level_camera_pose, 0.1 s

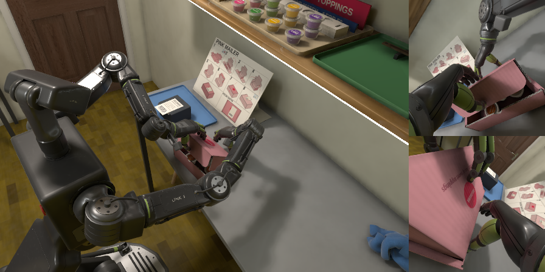R 80 921 909, -9 99 5, -61 -9 79, 95, tips 15 -8 124, 20 102 125, 4 102 125, -13 103 122, -27 100 105. L -32 841 867, 25 95 21, -75 32 -58, 56, tips 15 -11 124, 21 -81 126, 4 -82 125, -13 -82 121, -28 -84 109. Base. Camera 1775, 0 68 73, 100 0 0
R520730477491599505439491579095t500500500i500500500m500500500r500500500l500500500 L492710467525595521425532442056t500500500i500500500m500500500r500500500l500500500 B500500500

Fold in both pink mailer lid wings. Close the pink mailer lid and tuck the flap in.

R520730477491599505439491578095t500499499i501500500l500501500 L492715467527594522426535443053t500497500
